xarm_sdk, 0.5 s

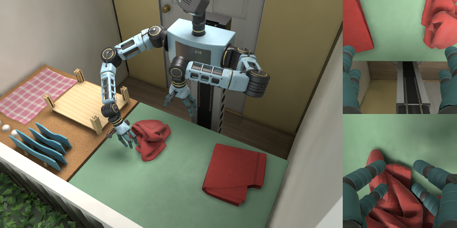R 517 -168 65, 9 49 -87, -16 -85 -50, 34, tips 19 -25 131, 19 25 131, -19 25 131, -19 -25 131. L 402 87 372, 0 0 -100, 0 -100 0, 112, tips 19 66 131, 19 -66 131, -19 -66 131, -19 66 131. Base. Camera 1150 541 1282, -56 -38 -74, -51 86 -6
right.set_servo_cartesian([517.2, -168.0, 65.4, -149.9, -0.1, -10.7])
right.set_gripper_position(261)
right.move_thumb(18.6, -25.5, 131.4)
right.move_index(18.6, 25.1, 130.9)
right.move_middle(-18.6, 25.0, 130.9)
right.move_ring(-18.6, -25.1, 130.9)
left.set_servo_cartesian([402.2, 86.8, 371.5, -179.9, 0.1, 0.0])
left.set_gripper_position(850)
left.move_thumb(18.5, 66.1, 131.0)
left.move_index(18.6, -66.0, 131.1)
left.move_middle(-18.6, -66.1, 131.1)
left.move_ring(-18.6, 66.1, 131.0)
base.move(0.0, 0.0, 0.0)

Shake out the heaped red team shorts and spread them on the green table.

right.set_servo_cartesian([515.8, -157.1, 31.1, -150.0, -0.1, -10.8])
right.set_gripper_position(263)
right.move_thumb(18.6, -25.7, 131.4)
right.move_index(18.6, 25.4, 131.0)
right.move_middle(-18.6, 25.4, 131.0)
right.move_ring(-18.6, -25.4, 131.0)
left.set_servo_cartesian([402.3, 86.7, 371.5, -180.0, 0.0, 0.0])
base.move(-0.1, 0.2, 0.0)
